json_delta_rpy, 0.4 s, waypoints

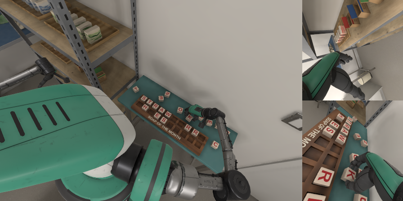R 450 -334 42, 2 1 -100, 45 89 1, 34, tips 15 20 124, 24 68 125, 7 69 126, -10 41 66, -21 39 60. L 266 546 220, -43 57 -69, -90 -35 27, 96, tips 15 12 123, 21 -106 124, 4 -106 125, -13 -107 122, -28 -104 102. Base. Camera -17 -186 879, 50 14 -85, 35 -94 5

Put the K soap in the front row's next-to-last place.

{"right": {"position": {"x": -28.1, "y": -10.5, "z": 40.0}, "rotation": {"roll": 0.0, "pitch": 0.0, "yaw": 0.1}, "grip": 0.17, "thumb": {"thumb_x": 1.0, "thumb_y": 16.6, "thumb_z": -3.0}, "index": {"index_x": -1.1, "index_y": -8.4, "index_z": -2.0}, "middle": {"middle_x": -0.6, "middle_y": -5.1, "middle_z": -2.1}, "ring": {"ring_x": 0.0, "ring_y": 0.0, "ring_z": -4.7}, "little": {"little_x": 1.3, "little_y": 0.0, "little_z": -4.1}}, "left": {"position": {"x": 0.6, "y": 0.1, "z": 0.6}}, "base": {"forward": -0.2, "left": 0.0, "turn_left": 0.0}}
